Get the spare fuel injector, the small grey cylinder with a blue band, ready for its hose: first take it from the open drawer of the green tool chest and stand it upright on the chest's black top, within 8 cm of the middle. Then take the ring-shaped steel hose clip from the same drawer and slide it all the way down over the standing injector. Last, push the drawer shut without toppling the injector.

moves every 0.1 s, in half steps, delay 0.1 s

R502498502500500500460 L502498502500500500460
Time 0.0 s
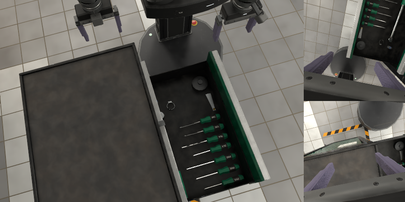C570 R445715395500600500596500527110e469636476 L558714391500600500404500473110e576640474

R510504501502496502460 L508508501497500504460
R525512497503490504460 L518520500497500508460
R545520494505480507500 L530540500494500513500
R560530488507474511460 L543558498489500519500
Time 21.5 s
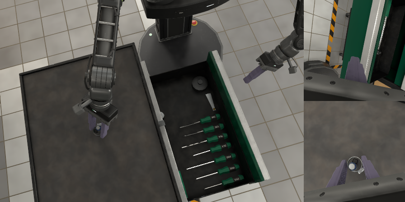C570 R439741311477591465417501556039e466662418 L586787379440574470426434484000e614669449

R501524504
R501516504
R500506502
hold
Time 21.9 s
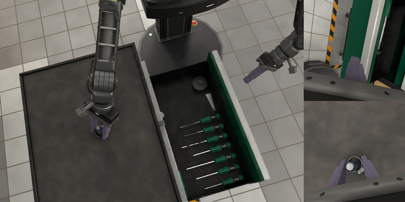C570 R440746311477591465417501556039e466662417 L586787379440574470426434484000e614669449

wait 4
R502496502
hold
R501496504
hold
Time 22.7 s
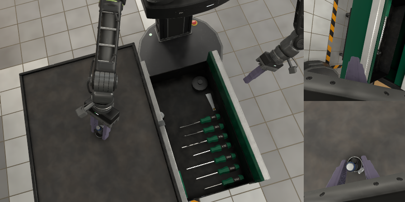C570 R440746311477591465417501556039e466662417 L586787379440574470426434484000e614669449

hold
R502500502500500500515
hold
R500498502
hold
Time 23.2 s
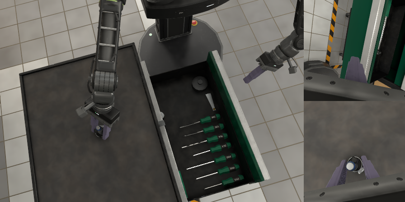C570 R440746311477591465417501556040e466662417 L586787379440574470426434484000e614669449

hold
hold
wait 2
R503482504 L490506501
R505462509 L480514497
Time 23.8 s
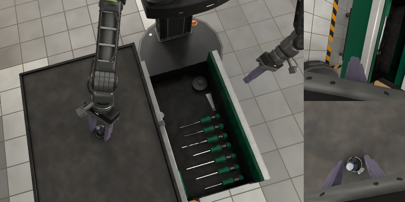C570 R440746311477591465417501556054e466662417 L586787378440574470426434484000e614670449

R506438513 L471518494
R506420517 L465518493e485514480
R495412525 L459514490
R477414535 L457512490
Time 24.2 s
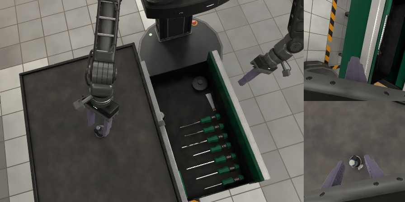C570 R441734313477590464417501556054e466658421 L580791377440574471427434484000e612672446

R462426541 L455506490
R454442542 L453500490
R459462535 L443498486
R471476522 L426498482
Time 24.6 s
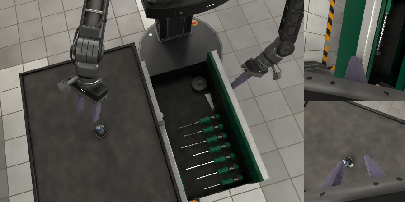C570 R434718321477590464417501556054e462652430 L572793375440575470426435483000e609673443

R484490512 L414498478
L408498476
L404498475
R500498500 L406498475
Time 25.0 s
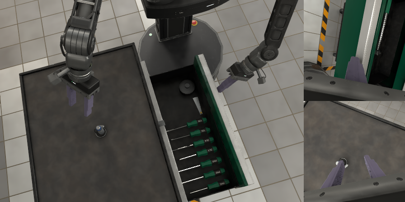C570 R430715324477591464417501556054e461651432 L555793370440575471426435484000e603674439

L406498475e449512475
R500498502 L408496476e445512476
L408496476e444516478
L408496476e444516482
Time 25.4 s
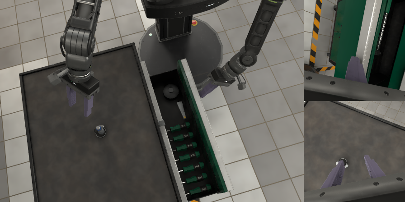C570 R430715324477591465417501556054e461651432 L533793364440575471426435483000e589677434

L408496476e442520482
L408496476e439520486
L410496476e435522487
L414496476e435524491
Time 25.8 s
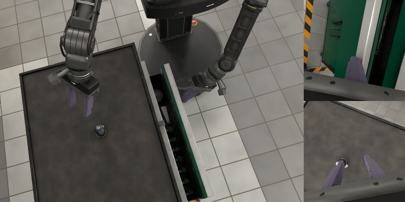C570 R430715324477591465417501556054e461651432 L513793358440575471426435483000e575681430

L422496479e440524494
L434496481e448522497
L449496487e460518499
L463496491e474516499
